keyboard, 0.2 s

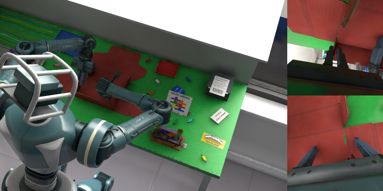R -98 1492 1091, 18 88 44, 93 -1 -36, 109. L -273 1452 1128, -24 77 -58, 92 0 -39, 12. Base. Camera 1511, 3 81 59, 100 -3 0

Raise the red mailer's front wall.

L> z3
